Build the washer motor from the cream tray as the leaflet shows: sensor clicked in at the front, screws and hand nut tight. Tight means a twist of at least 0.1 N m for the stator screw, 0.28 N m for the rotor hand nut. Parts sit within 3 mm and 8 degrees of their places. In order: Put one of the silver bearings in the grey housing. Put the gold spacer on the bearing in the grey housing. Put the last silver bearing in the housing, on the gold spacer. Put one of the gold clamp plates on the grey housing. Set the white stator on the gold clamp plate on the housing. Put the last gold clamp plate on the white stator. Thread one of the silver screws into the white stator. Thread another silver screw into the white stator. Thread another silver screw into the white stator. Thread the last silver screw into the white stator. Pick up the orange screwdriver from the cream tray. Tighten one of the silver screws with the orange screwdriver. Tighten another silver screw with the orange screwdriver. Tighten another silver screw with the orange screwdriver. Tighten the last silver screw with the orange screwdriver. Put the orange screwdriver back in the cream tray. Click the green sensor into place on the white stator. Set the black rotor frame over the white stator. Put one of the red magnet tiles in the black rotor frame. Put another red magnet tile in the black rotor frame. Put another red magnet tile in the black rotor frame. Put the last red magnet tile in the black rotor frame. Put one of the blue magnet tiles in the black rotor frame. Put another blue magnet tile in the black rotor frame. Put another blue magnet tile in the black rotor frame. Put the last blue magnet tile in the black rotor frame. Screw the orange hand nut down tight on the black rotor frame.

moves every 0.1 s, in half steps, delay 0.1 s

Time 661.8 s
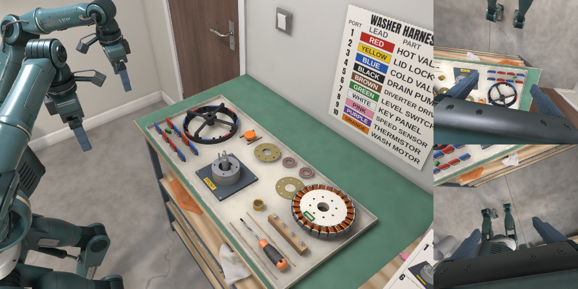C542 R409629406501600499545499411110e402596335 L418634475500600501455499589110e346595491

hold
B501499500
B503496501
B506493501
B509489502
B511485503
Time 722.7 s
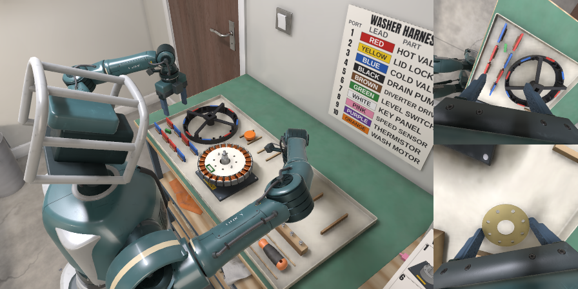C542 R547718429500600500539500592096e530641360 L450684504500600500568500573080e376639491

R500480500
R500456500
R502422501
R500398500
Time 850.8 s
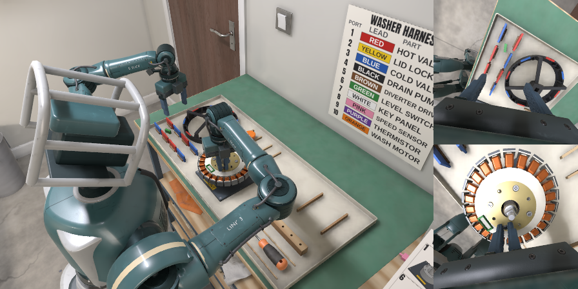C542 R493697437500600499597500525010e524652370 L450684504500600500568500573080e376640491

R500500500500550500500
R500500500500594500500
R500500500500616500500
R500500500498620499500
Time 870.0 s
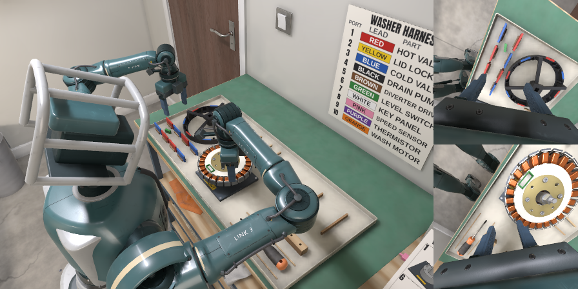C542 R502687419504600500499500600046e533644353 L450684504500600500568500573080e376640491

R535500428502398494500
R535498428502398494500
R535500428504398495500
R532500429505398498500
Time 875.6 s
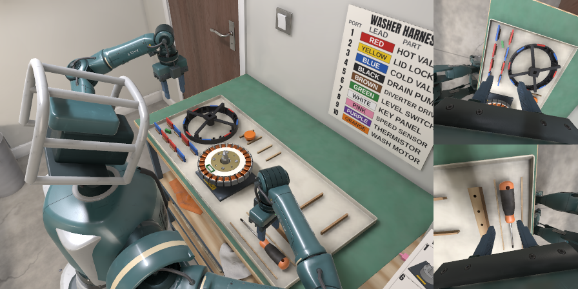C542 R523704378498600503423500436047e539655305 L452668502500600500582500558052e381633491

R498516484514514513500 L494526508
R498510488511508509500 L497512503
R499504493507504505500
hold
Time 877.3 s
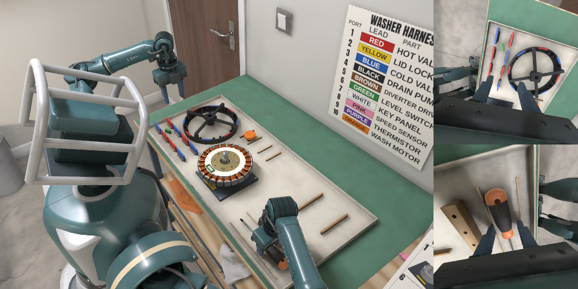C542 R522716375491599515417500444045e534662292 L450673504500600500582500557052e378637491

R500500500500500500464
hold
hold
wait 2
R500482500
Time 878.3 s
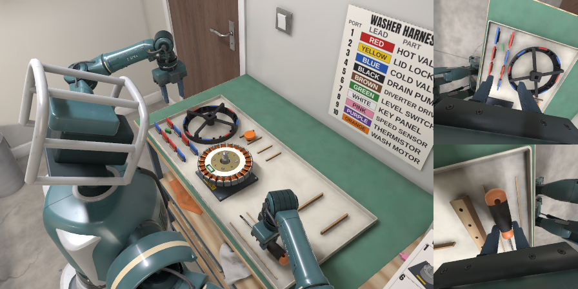C542 R523710376492599511419500441029e535659295 L450671504500600500582500557052e379637491

R509458536470470472500 L514408487500512500500
R510460539468466467500e515452613 L532400466500524500500
R511460541471466466500e502432607 L553408446500538500500e557430483
R512458544474466465500e489416602 L572432428500550500500e564428477
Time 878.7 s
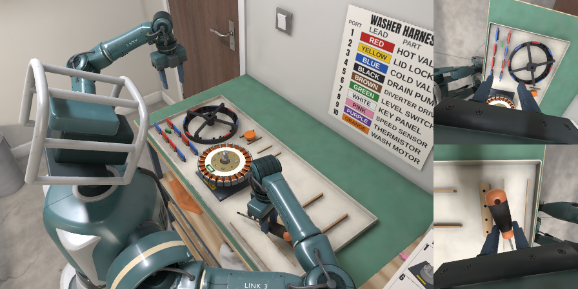C542 R524700383511599491433500426029e540650317 L454654500500600500587500550052e385627489

R514456545474466463500e475408594 L583460416500560500500e573442477
R513456547478466460500e463408587 L588482409500564500500e578458479
R514454549480468459500e454408578 L591492408500566500500
R514454549482468460500e445412572 L592494406500566500500
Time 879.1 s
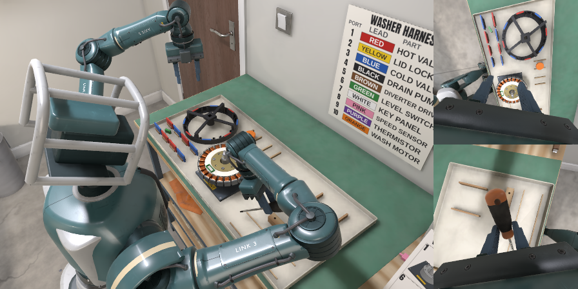C542 R527691393541589479454500411029e536632337 L471643483499600500599501510052e400614484

R513454551485466459500e436416564 L593494405498566499500
R513452551488466456500e435428555 L592494406499566497500
R510450552490466457500e443450547 L591496408499566497500
R510452554493466456500 L591494408499566497500
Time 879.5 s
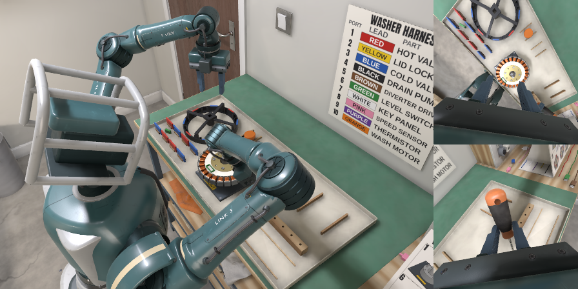C542 R530681404571569483476500403029e523614351 L490642463499600500593501462052e420609478

R510454554496468457500 L592494406500566500500
R508456549499470461500 L592494406500566500500
R505460544500472465500 L588496409499564497500
R504468536502478470500 L581496417499560497500
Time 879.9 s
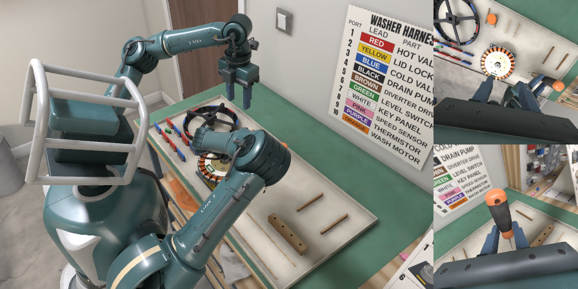C542 R532670415590543500500500400029e514609359 L510641443498600501563501423052e442608464

R503472529503482477500 L572496426501552498500
R502482520503488484500 L561496439501544498500
R501488513500492489500 L549496451501534498500
R499494508501496494500 L533498468498524499500
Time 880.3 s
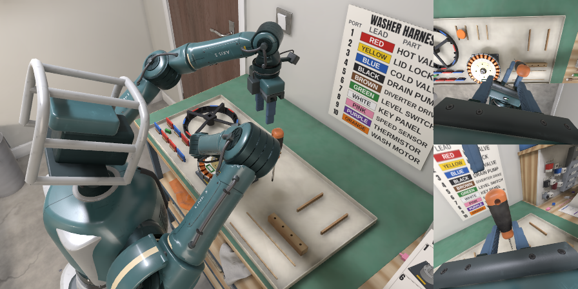C542 R533665421596526513514500401029e510606361 L525640427499600501528501404052e458611446

R499498502 L521500481498516499500
L511500489
hold
L500498500
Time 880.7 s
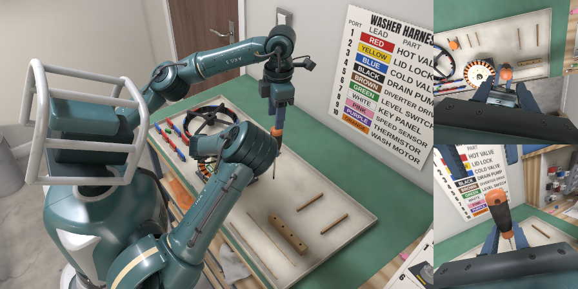C542 R533664422596523515515500401029e509606362 L530640422499600500516500401052e463613437

hold
hold
L504518502
L508536501
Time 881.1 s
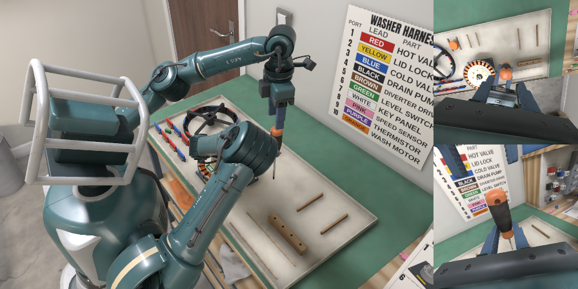C542 R533664422596524515515500401029e509606362 L531639422499600500516500401052e463613437

L507552503500502500500
L504560502
L502562501
L500560500
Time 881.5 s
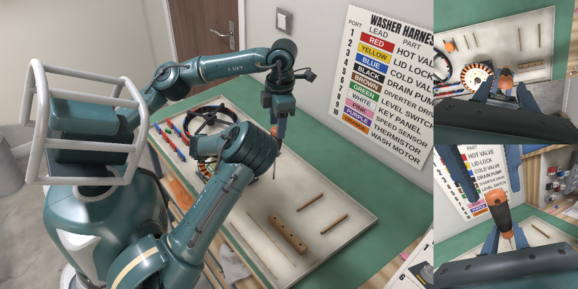C542 R533664422596524515515500401029e509606362 L532649422500600500515500401052e463616443

L500546500
L500532500
L500516500
hold
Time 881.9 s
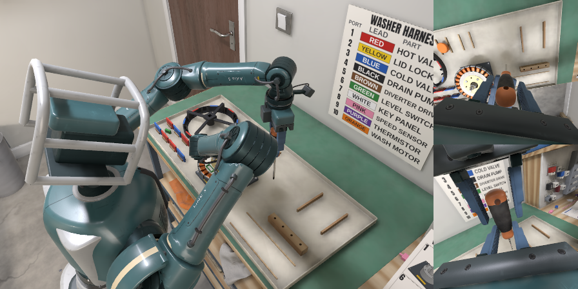C542 R533664422596524515515500401029e509606362 L532660422500600500515500401052e463620448

hold
L500498500500500500460
L500500500500500500460
L500500500500500500460
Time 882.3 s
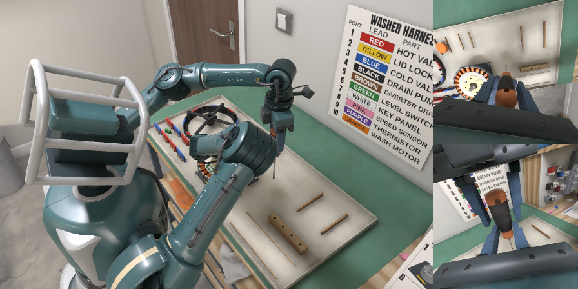C542 R533664422596524515515500401029e509606362 L532660422500600500515500401043e463620448

L500500500500500500461
hold
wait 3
R500500500500500500524
hold
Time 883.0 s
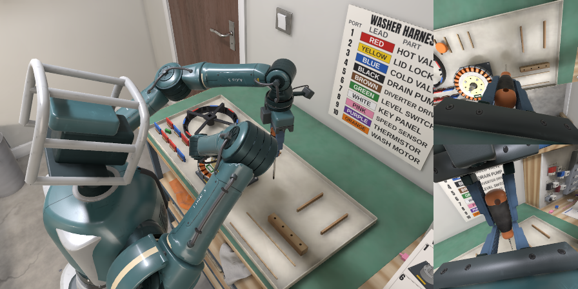C542 R533664422596524515515500401029e509606362 L532660422500600500515500401033e463620448

hold
hold
hold
hold
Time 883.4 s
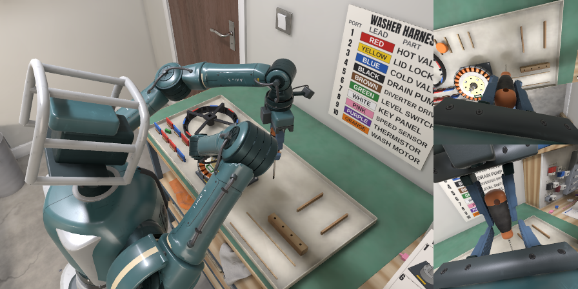C542 R533664422596524515515500401053e509606362 L532660422500600500515500401033e463620448

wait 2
R482496497
R463490491
R448482474e461466499
R448482454e443444487 L498498499500498500500
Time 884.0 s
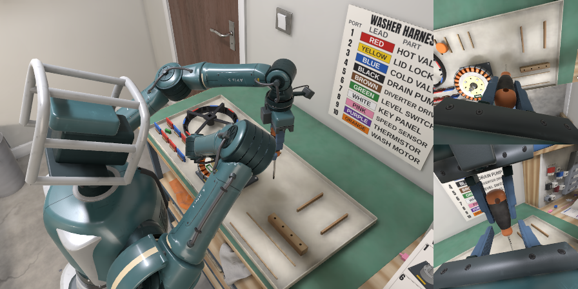C542 R529663422596524515516500401053e508605362 L532660422500600500515500401033e463620448

R486486431e463446460 L492498503500486500500
R531496416e504464434 L487498510500472500500
R550500417 L479498519500450500500e476482525
R543500434 L469498526500432500500e466476533
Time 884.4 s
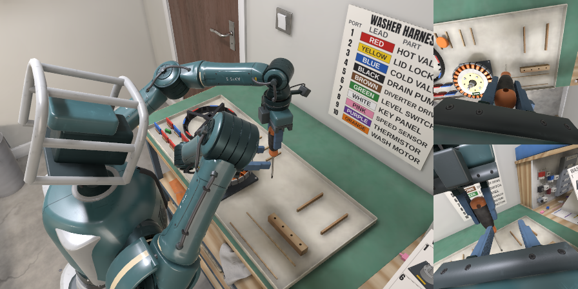C542 R526660408596523516516500401053e501595354 L530660423500600500525500403033e462619450

R528500455 L458494532500414500500
R519500471500502500500 L453494534500404500500
L451496538502398501500
R502500494 L451494538499396502500
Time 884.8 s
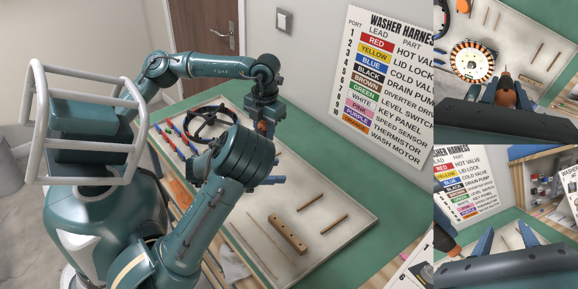C542 R533661398596524515516500401053e506594344 L522660429501600500575500434033e453614458

L452494536499396502500
L452494536500398500500
L455496533500406500500e449470518
L459496530499416502500
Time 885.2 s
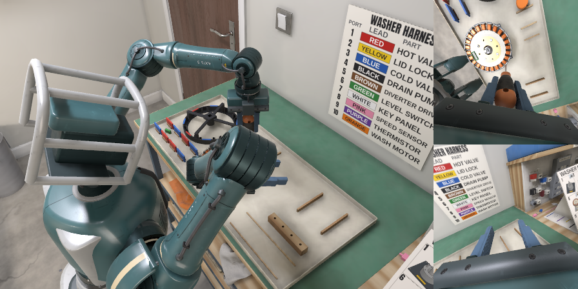C542 R533661397596524515515500401053e506594344 L512659437501600500600499504033e442609465

L466496523499430502500
L474498520500444500500
L484502513502462501500
L491504507499478502500
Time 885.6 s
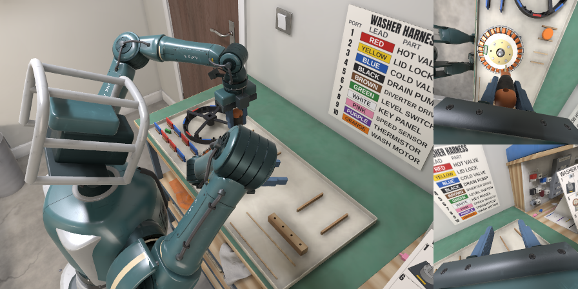C542 R533661397596524515515500401053e506594344 L504658443501600500584499554033e433604467

L497504503499490502500
hold
hold
hold
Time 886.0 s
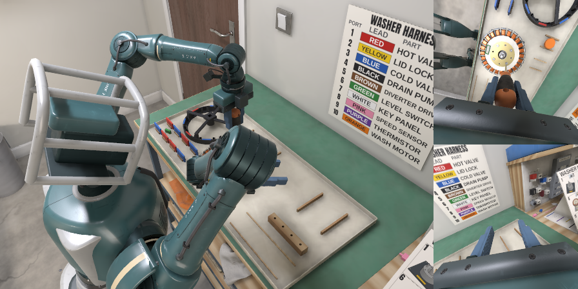C542 R533661397596524515515500401053e506594344 L503659444500600500578500563033e432604468

L499504502
L499514506
L495518507501522498500
L497516503501560498500
L500510500500586500500
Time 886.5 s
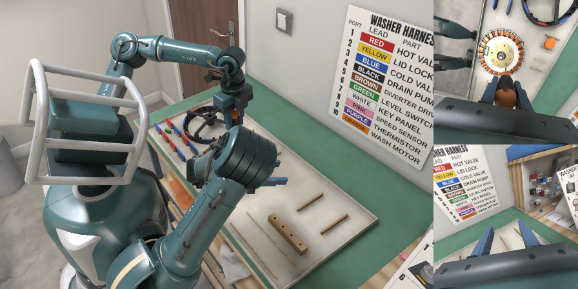C542 R533661397596524515515500401053e506594344 L503661445500600500581500558033e432605469

L503512503499596502500
L501512503499598502500
L499512502500598500500
L499510502500598500500
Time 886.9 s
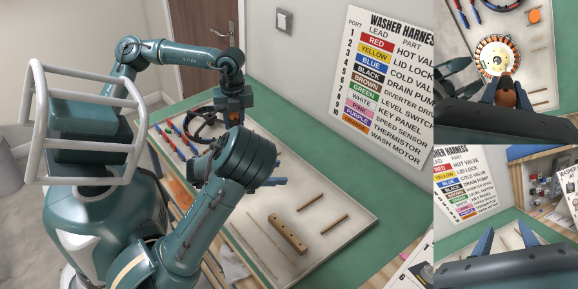C542 R533660397596524515515500401053e506593344 L503662445500600500600500495033e433610473

L501508503499598502500
L501508503499598502500
L501510503499598502500
L499510497502598501500
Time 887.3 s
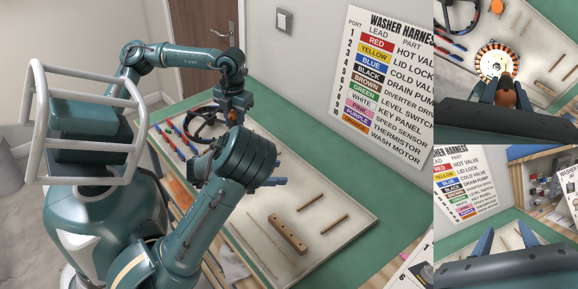C542 R533661397596524515515500401053e506594344 L503662445501600500572500431033e435615476

L499510497502596501500
L499510502499598502500
L501510503498598504500
L499510502499598502500
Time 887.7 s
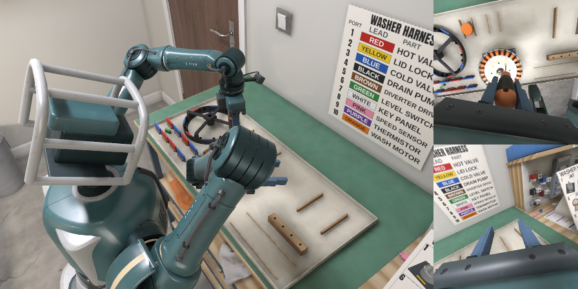C542 R533660397596524515515500401053e506594344 L503662444501600501509501400033e436620477

L500508500501598503500
L500508500501598503500
L498508504499596502500
L498508504499576502500
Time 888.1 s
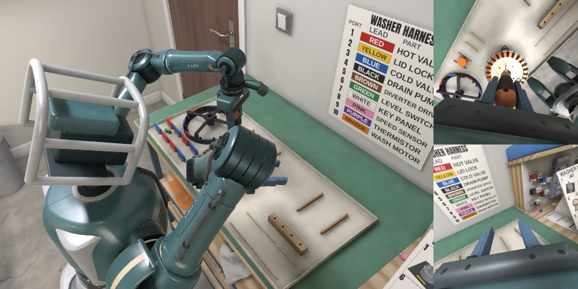C542 R533661397596524515515500401053e506594344 L503661444501600500442501419033e438624479

L500510500501552503500
L499500502500476500500
L499500502500460500500
hold
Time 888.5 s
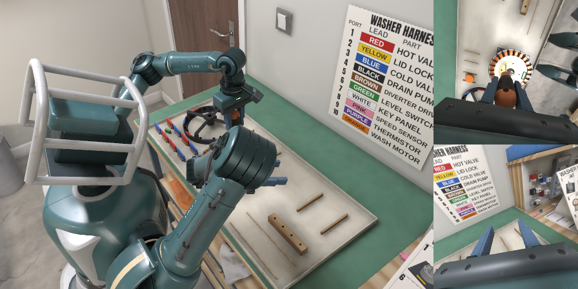C542 R533661397596524515515500401053e506594344 L503661444501600500423501437033e439626479

hold
hold
L500482500
L501460498502496501500e495468485
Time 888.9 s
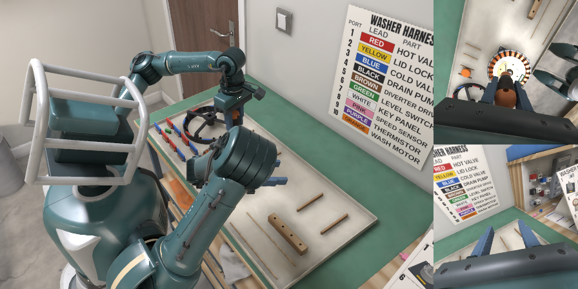C542 R533660397596524515515500401053e506594344 L503661445501600499428500431033e438625479

L496440500500476500500e487446479
L490436502500452500500e483448480
L483454504500426500500
L480480502502408501500
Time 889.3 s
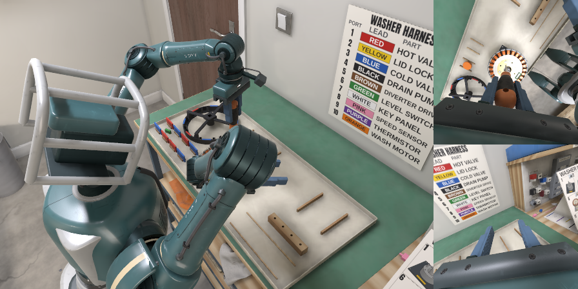C542 R533660397596524515515500401053e506593344 L502651445501600500442500419033e436617476

L477496503502398501500
L476500505500394500500
L476498505500394500500e468476499
L476498505500394500500
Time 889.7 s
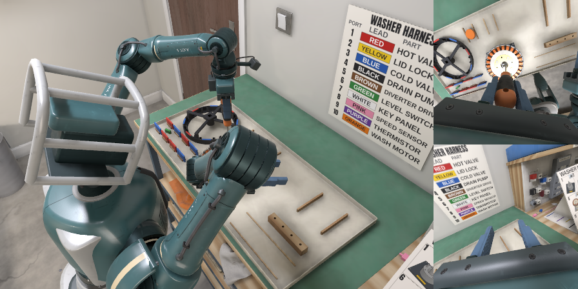C542 R533661397596524515515500401053e506594344 L498648446501600501510501400033e431612476

L477498503500396500500
L475500502500394500500
L477500503500394500500
L480498507499394502500e470474489
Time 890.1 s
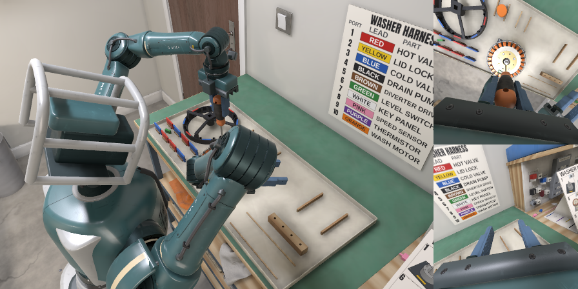C542 R533661397596524515515500401053e506594344 L493648447500600501577501436033e424608475

L481498505499394502500
L477500503500396500500
L477506503500400500500
L479512504500410500500
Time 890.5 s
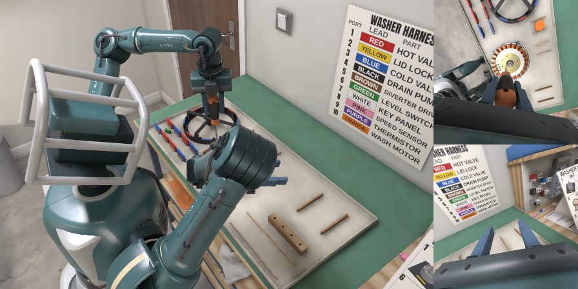C542 R533661397596524515515500401053e506594344 L488648447500600501600500508033e418603473

L486532503500434500500
L492548503500460500500
L495546502500482500500
L498532499500494500500
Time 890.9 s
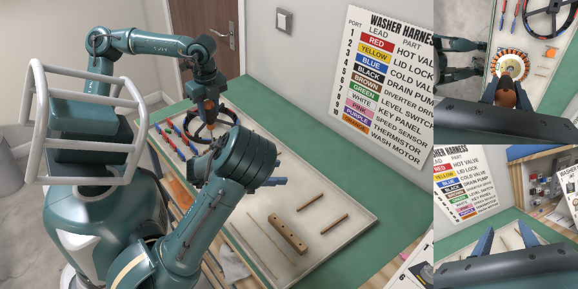C542 R533661397596524515515500401053e506594344 L485655448500600501583500555033e414602473

L500516500
hold
L500500500
hold
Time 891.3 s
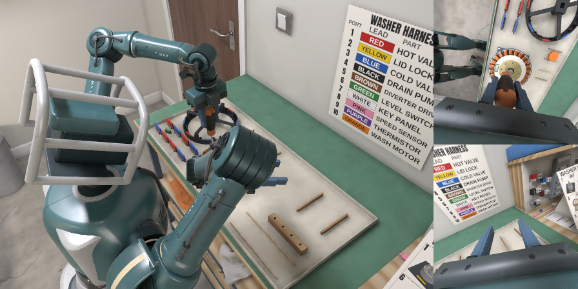C542 R533661397596524515515500401053e506594344 L484659448500600501582500558033e414603474

L500500500
L500508500
L500514500500506500500
L498516499500538500500
L500512500500574500500
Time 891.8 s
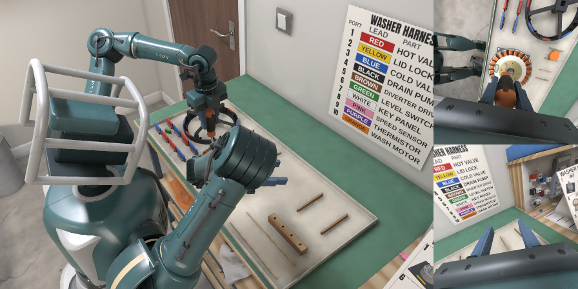C542 R533661397596524515515500401053e506594344 L484661448500600501584500554033e414603475

L503512499499594502500
L503510499499598502500
L502510501497598501500
L500508500497598501500
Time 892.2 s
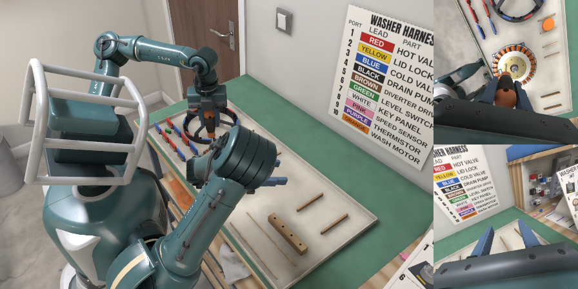C542 R533661397596524515515500401053e506594344 L485661448499600502599501490033e416608478

L500508500497598501500
L500508500497596501500
L500508500497598501500
L500508500497598501500
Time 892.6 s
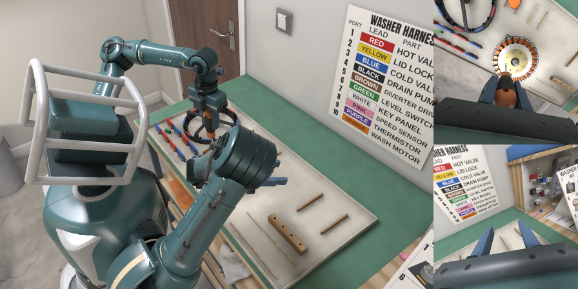C542 R533661397596524515515500401053e506594344 L485662448500600502569501427033e418614482

L500508500497598501500
L498508499497598501500
L497508501497598501500
L499508497499598502500
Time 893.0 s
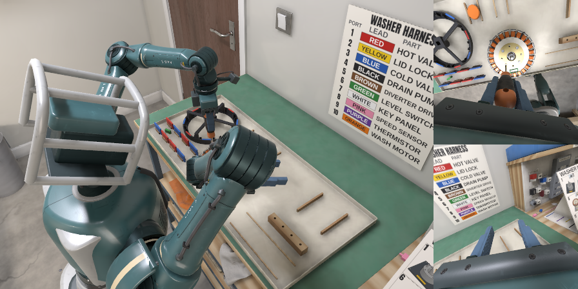C542 R533661397596524515515500401053e506594344 L485662448500600501504501400033e420619484

L501508498498596504500
L500508500498598504500
L499508502497598503500
L497508503497598501500
